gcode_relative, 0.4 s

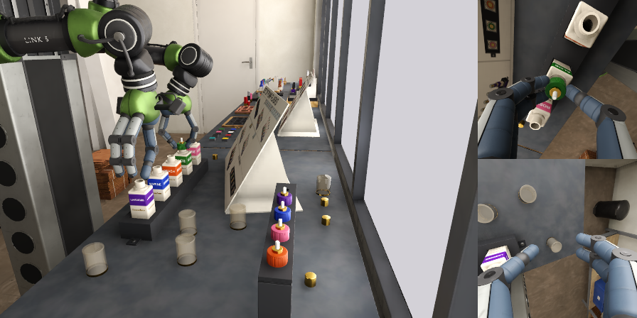R 266 -214 182, 1 -43 -90, 0 -90 43, 52, tips 0 -35 145, 12 34 146, -12 34 146. L 212 146 129, 6 1 -100, -94 -35 -6, 19, tips 0 18 144, 12 -19 146, -12 -18 146. Base. Camera 550 -711 377, -18 93 -32, 98 18 -2

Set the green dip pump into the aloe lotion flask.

T2 G91 G1 X1.4 Y-0.8 Z3.4 A1.3 B-3.0 C24.0 S27.7
T2 M100 (thumb) 0.0 10.0 1.4
T2 M100 (index) 0.0 -9.7 1.4
T2 M100 (middle) 0.0 -9.0 1.3
